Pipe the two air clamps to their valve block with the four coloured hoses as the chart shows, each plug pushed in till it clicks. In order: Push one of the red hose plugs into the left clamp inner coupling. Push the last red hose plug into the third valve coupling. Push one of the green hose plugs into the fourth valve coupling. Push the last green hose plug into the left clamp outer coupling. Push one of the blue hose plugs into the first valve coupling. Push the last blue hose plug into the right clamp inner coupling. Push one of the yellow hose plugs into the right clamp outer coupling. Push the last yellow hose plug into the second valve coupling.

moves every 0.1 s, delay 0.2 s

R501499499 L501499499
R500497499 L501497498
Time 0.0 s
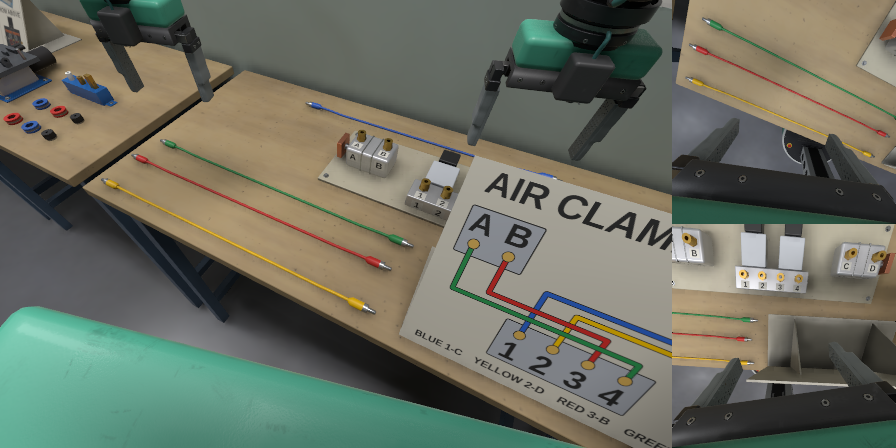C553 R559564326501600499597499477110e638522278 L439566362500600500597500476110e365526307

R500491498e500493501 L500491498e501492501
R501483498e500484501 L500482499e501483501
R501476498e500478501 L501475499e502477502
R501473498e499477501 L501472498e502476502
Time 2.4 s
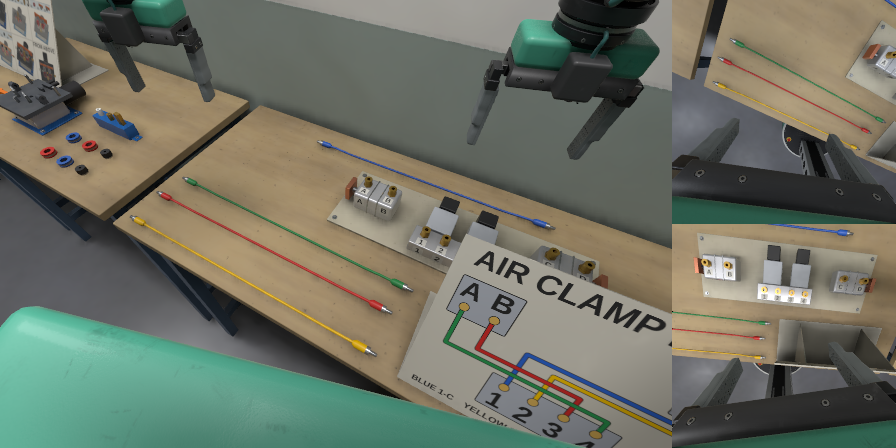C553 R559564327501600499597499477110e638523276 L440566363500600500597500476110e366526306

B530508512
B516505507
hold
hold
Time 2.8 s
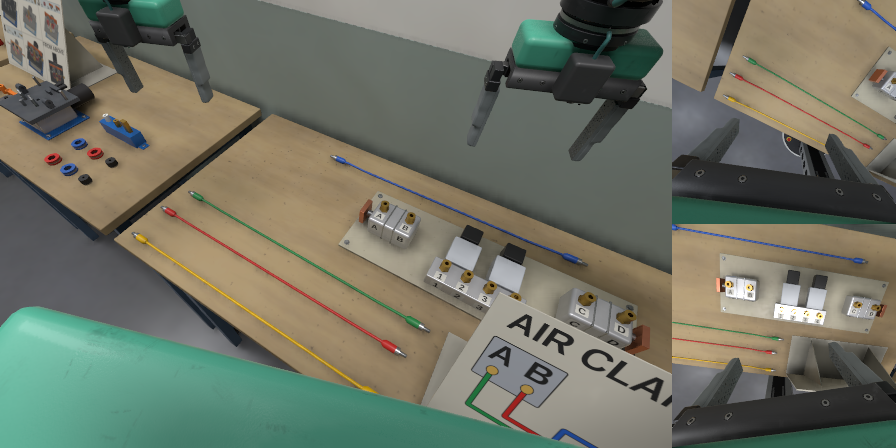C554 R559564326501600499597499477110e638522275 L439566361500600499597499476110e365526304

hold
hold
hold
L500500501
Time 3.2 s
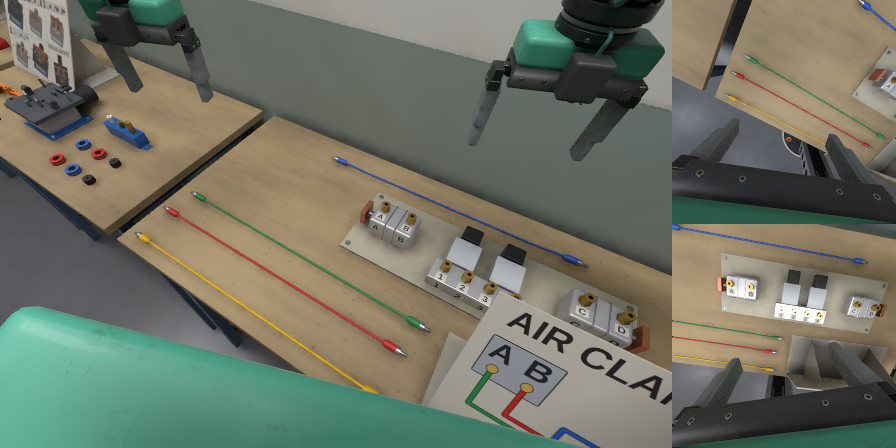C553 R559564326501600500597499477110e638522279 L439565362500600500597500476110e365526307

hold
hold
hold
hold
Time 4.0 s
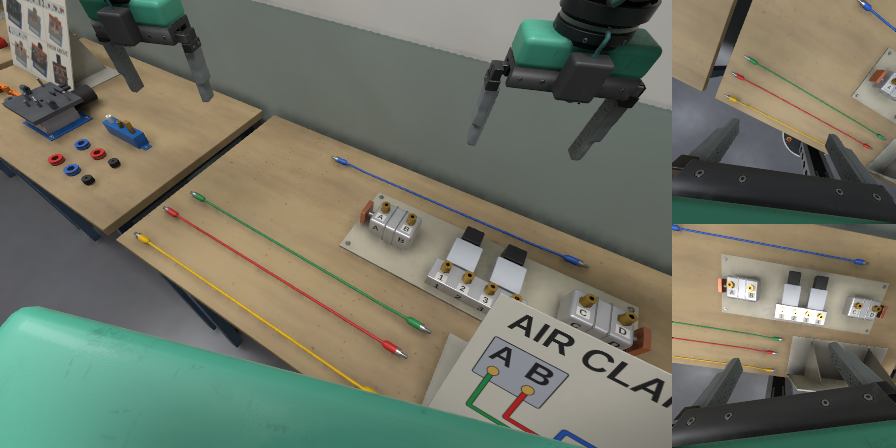C553 R559564326501600499597499477110e637522278 L439566362500600500597500476110e365526306

R476501488495506510500e497497502
R468501485493508514500e497497502
R460499481490511517500e496497503
R454495478487514519500e496498504
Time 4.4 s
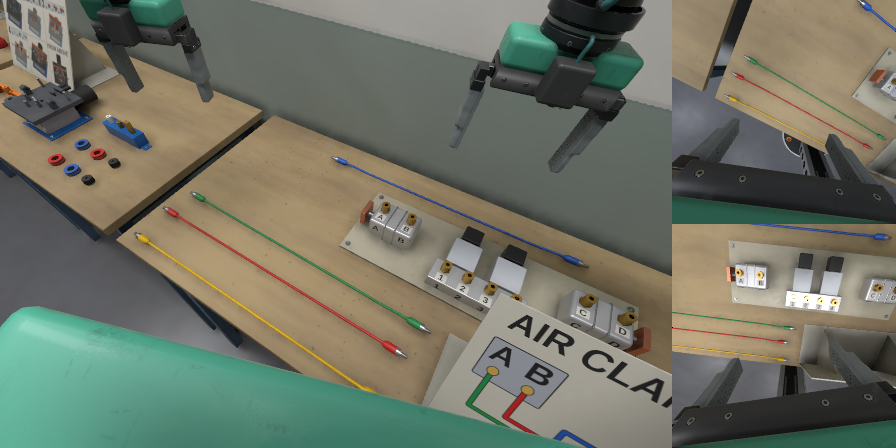C553 R551565323489599494595508470110e637522279 L439566362500600500597500476110e365526307

R449491475484517521500e494496504
R445486474479521522500e494495504
R443479474475525523500e494496504
R443473478470528522500e494495504
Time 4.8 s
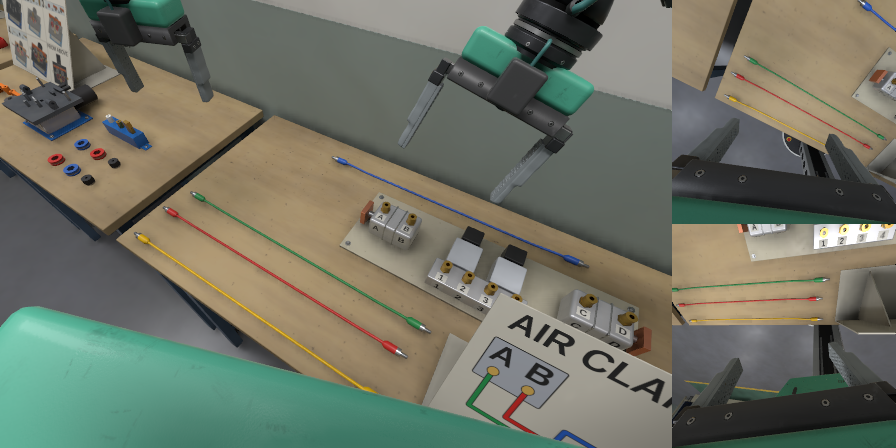C553 R531563314460589481580525446110e635520280 L439566362500600500597500476110e365526306

R445468484465531521500e493495505
R448465492461533520500e493495505
R454465502458535518500e494496504
R461467512455536516500e493496504
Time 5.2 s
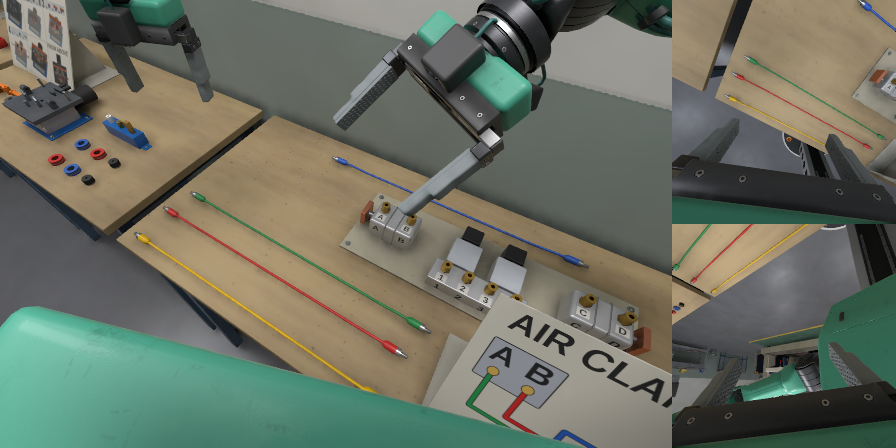C553 R507551307425560471542510410110e632517281 L439566362500600500597500476110e365526306

R468473522452537514500e493495504
R476482531450538511500e493495504
R485493537450538509500e493496504
R493504540452538508500e494496504
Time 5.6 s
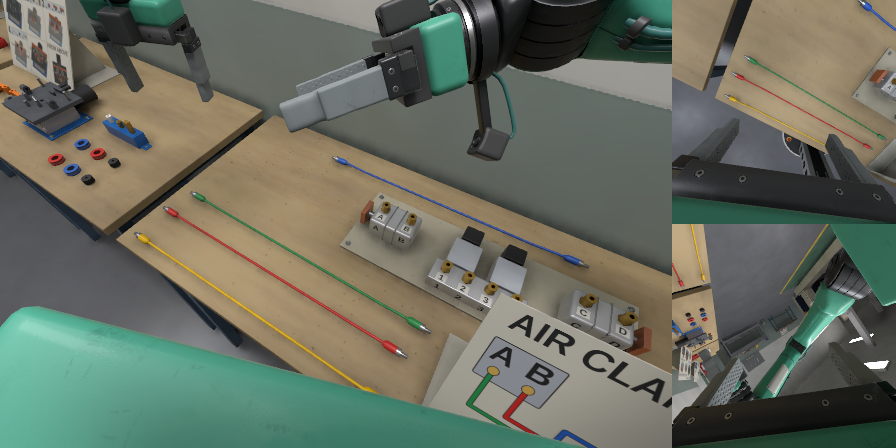C553 R490539314404528489495451413110e629513283 L439566362500600500597500476110e365526307

R501514539454537506500
R509523535456536505500
R515530530460534503500
R518534524464532502500e494496503
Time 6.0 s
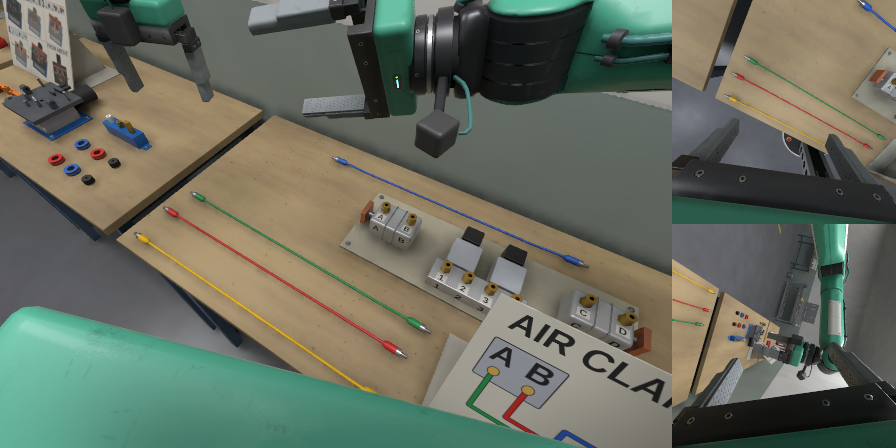C553 R488543331406524526470408476110e625510284 L439566362500600500597500476110e365526306

R520534518468530501500e494497503
R521533512473526499500e495496502
R521529507478522498500e495494501
R518524503482518499500
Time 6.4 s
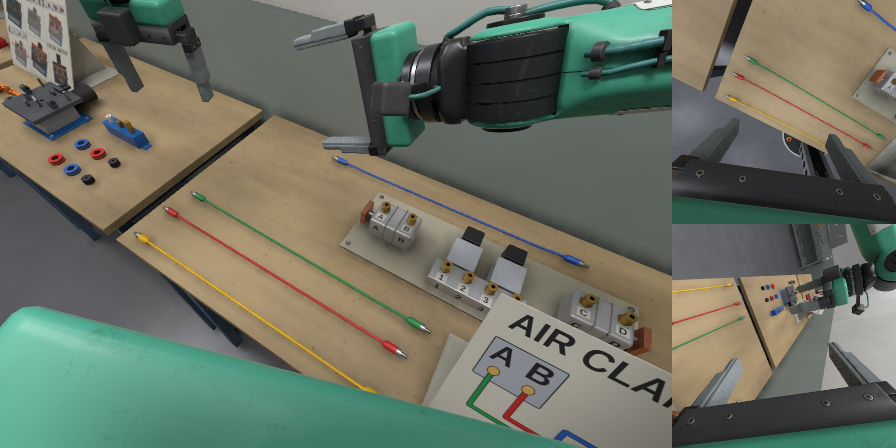C553 R496557341423541550476410537110e623508285 L439566362500600500597500476110e365526306

R514518500487514499500
R510512499491509499500
R506505498496505499500
hold
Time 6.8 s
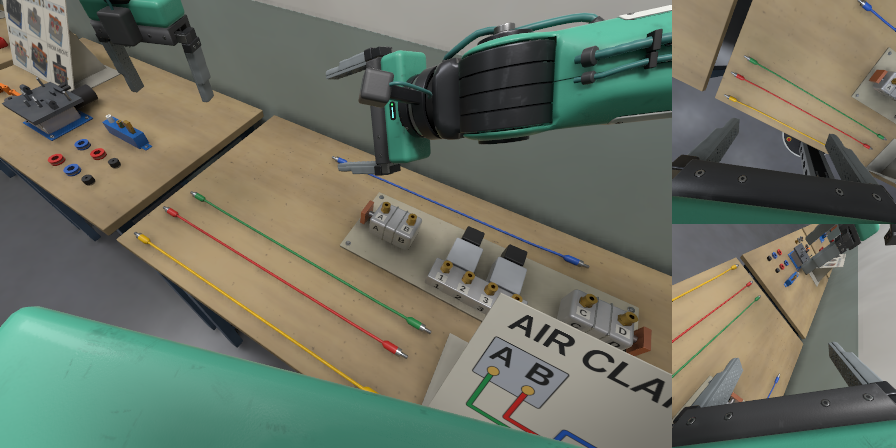C553 R503567342437555555487423562110e622507285 L439566362500600500597500476110e365526306

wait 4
R501499498
hold
hold
R502509493498502498494 L499505498500504502494
R503521487495505495483 L496512498499509504483
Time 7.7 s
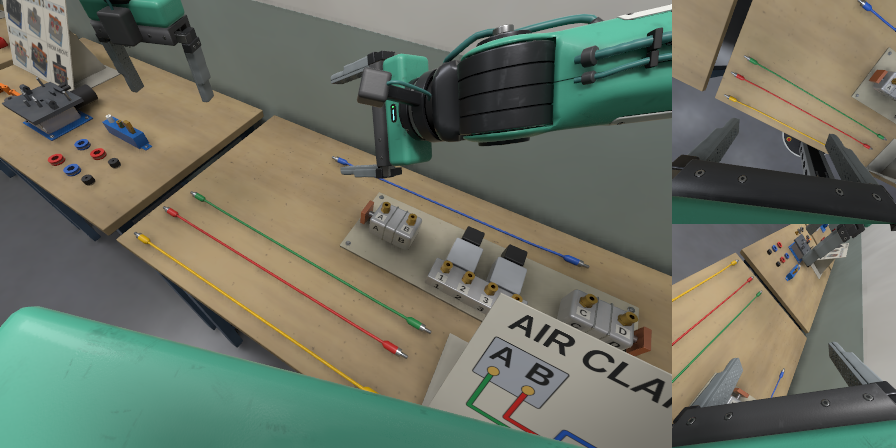C553 R503568342439556556488424564110e622507285 L439566362500600500597500476110e365526306

R504532482493508492500 L493518499498513506500
R504537478492511491489 L491522500498516507489
R504538476492513490500e475499518 L491525499498517508500
R505536475492513490489e470496518 L491525499498517508489
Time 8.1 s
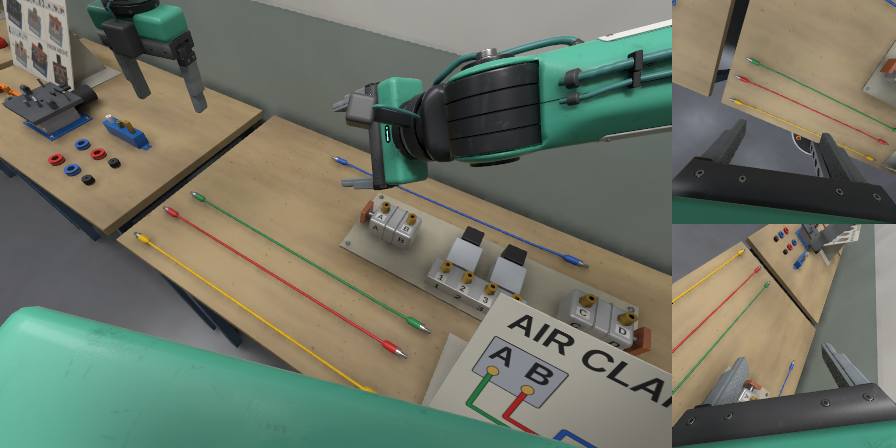C553 R504576338447564556488429570093e618507288 L438570362495600498594504465093e365527307

R505532477491513491500e468496517 L490524499498518508500
R504530479491513491489 L490523499498518508489
R504529483491513491500 L491523499497517508500
R504528486490513491489 L491523499497517508489
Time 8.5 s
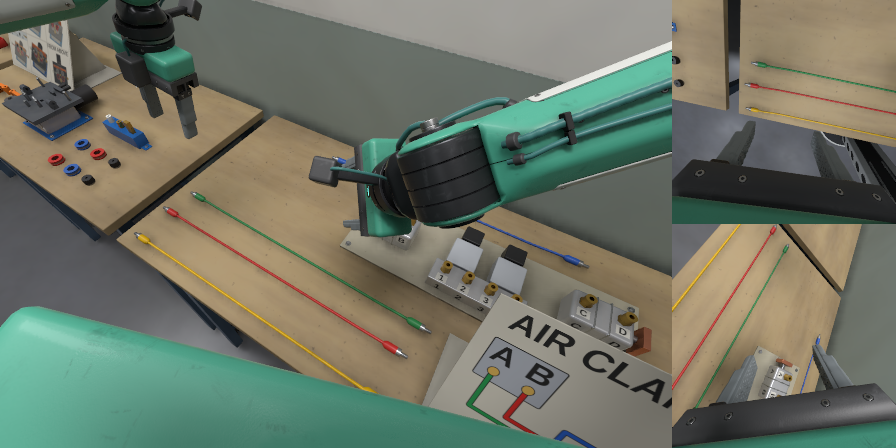C553 R506591328467576555493440579071e607506295 L433582363483599498580513442071e366530309

R505527487489512492500 L491524500497517508500
R506526487489512492489 L491523500497517508489e504501505
R506525488489511491500 L491522500497518508500
R506525487489511491496e474508511 L491522500497518508496
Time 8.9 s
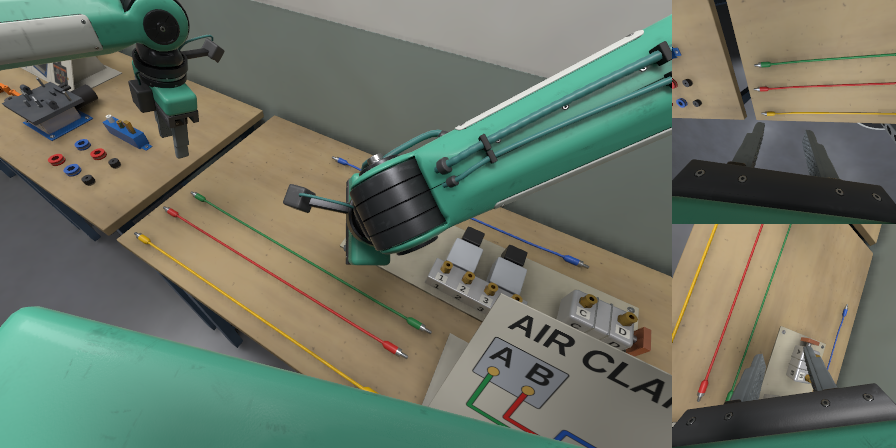C553 R508604322488587548502452588049e594507302 L429593363471596500561518423049e367533311

R507524488489511491500 L491523501497517508500
R507523488489511491500 L491523501497517508500
R508523487488510490500 L492523501497517508500
R508522486488510490500 L492523501497517507500
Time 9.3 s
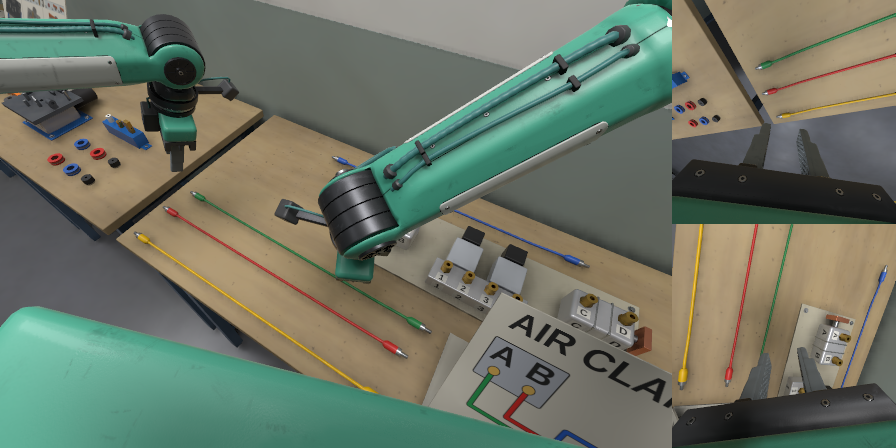C553 R510614317506594534512466593034e584510307 L425602364461592504537520409034e368534313

R507521485489510491500 L492522502497518507500
R507520484489510491500 L492523502497518508500
R507519484489510490500 L493523502498518508500e503512506
R507517485489510490500 L492524502498518507500e500516503
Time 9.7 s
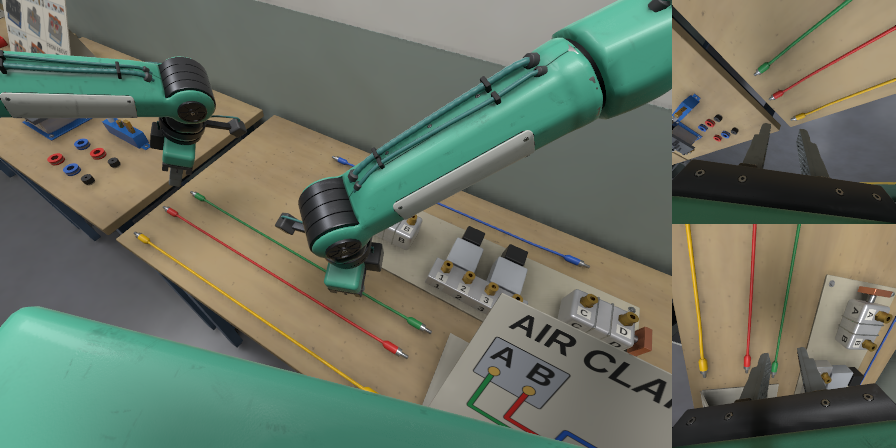C553 R513624312524596515523480595034e576517311 L421613365453587511510517402034e369537314

R507516484489510490500 L492524502497517507500e497520501
R507516483489510489500 L491524502497517507500e497519500
R506515484490511489500 L491525502497518507500e498517500
R505514485490511490500 L490525502497518507500e495517497
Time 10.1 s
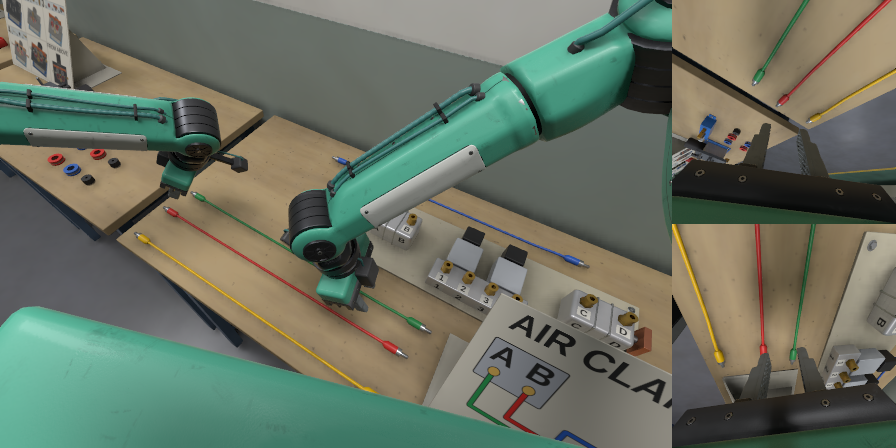C553 R516632306538592495535491593034e570526315 L417624367447583521482513402034e369543316

R505513485490510491500e494529506 L489524501497517507500e495517496
R504511486491509491500e500534506 L489522500497515506500e494515494
R503507489494507493500e500528504 L491516499497512504500e494512494
R502505492496505495500 L493511499498508503500e495509495
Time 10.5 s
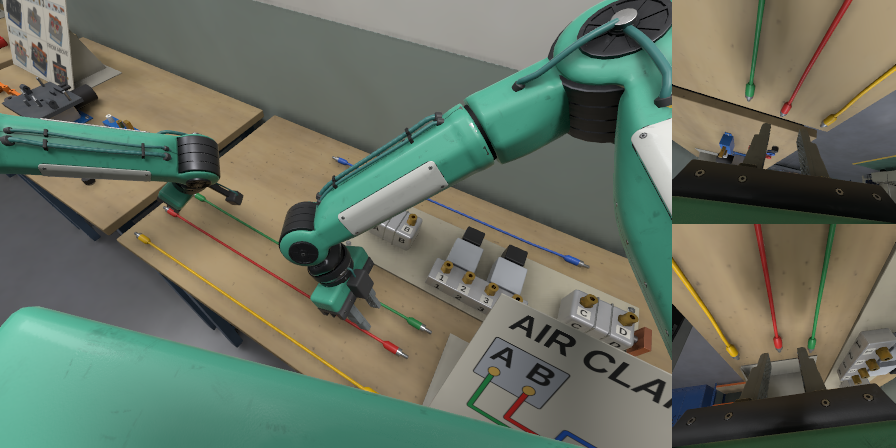C553 R518638300549583474548498588034e566536318 L413635368446578531457505410034e367550314

L496505498499504502500
hold
R501499499500500500500 L501499499
hold
